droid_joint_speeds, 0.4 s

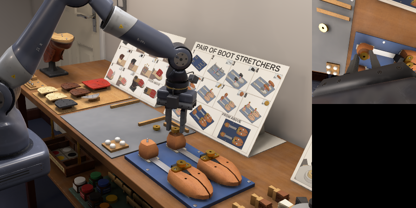R joints 31 44 75 0 61 -59, 497 -263 75, -1 0 -100, 48 -88 0, 33. Torso joints 456. Base. Camera -248 -1079 577, 59 72 -36, 78 -63 2

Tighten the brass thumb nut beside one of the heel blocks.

[0.00, 0.00, 0.00, 0.00, -0.01, -2.12, 0.70, 0.000, 0.000, 0.000, 0.000]
